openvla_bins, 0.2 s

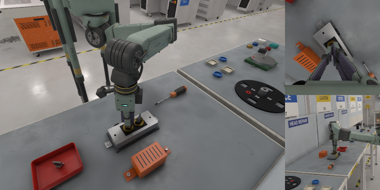R -51 88 511, -4 73 68, 3 -68 74, 3. Base. Camera 499, 4 -74 -67

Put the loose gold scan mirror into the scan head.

128 128 128 128 128 128 44 128 128 128
